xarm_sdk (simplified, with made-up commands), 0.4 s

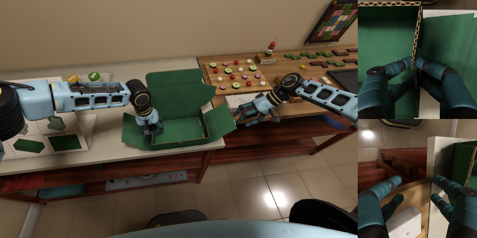R 474 -336 52, -1 57 -82, 0 82 57, 48, tips 18 -33 131, 19 32 131, -19 32 131, -19 -32 131. L 479 56 41, 0 -8 -100, -1 100 -8, 0, tips 18 1 127, 19 -12 128, -19 -6 127, -19 6 127. Base. Head -7 55. Camera 123 -11 603, 57 -7 -81, -13 -99 0
right.set_servo_cartesian([474.4, -336.1, 51.6, 145.0, -0.5, -179.8])
right.set_gripper_position(366)
right.move_thumb(18.0, -32.5, 131.2)
right.move_index(18.6, 31.8, 131.0)
right.move_middle(-18.6, 31.7, 131.0)
right.move_ring(-18.6, -32.4, 131.0)
left.set_servo_cartesian([478.8, 55.7, 40.9, -175.6, 0.1, -179.2])
left.set_gripper_position(0)
left.move_thumb(18.0, 0.9, 127.1)
left.move_index(18.6, -11.8, 128.2)
left.move_middle(-18.6, -6.2, 127.1)
left.move_ring(-18.6, 6.4, 126.7)
base.move(0.0, 0.0, 0.0)
head.move(-7.4, 54.5)

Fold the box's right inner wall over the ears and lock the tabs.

right.set_servo_cartesian([475.8, -292.6, 47.3, 129.4, -0.3, -179.6])
right.set_gripper_position(370)
right.move_index(18.6, 32.5, 131.0)
right.move_middle(-18.6, 32.5, 130.7)
right.move_ring(-18.6, -32.4, 131.2)
left.set_servo_cartesian([480.1, 56.7, 35.2, -175.8, -0.2, -179.3])
left.move_thumb(18.4, -16.0, 116.3)
left.move_index(18.6, 15.2, 112.2)
left.move_middle(-18.6, 20.7, 108.2)
left.move_ring(-18.6, -18.6, 110.3)
base.move(0.1, -0.1, 0.0)
